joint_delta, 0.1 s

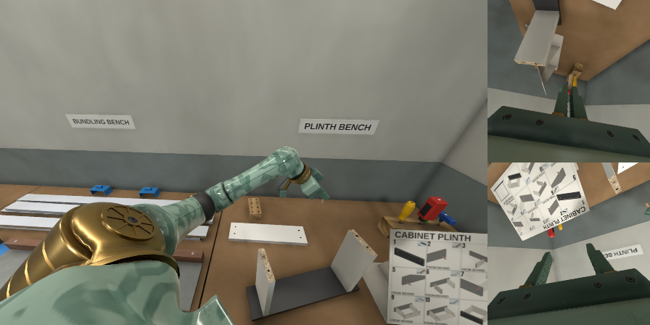R joints 51 30 -31 116 70 -100 54, 556 -140 430, 75 35 -57, -42 91 1, 66. L joints 42 36 -25 100 83 -84 14, 576 205 324, 57 -48 -67, 65 76 1, 6. Torso joints 465. Base. Head 49 31. Camera 90 68 706, 57 65 -51, 75 -66 0

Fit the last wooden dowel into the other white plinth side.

R501500500500502499501500 L533449462474518487465494 B500500500
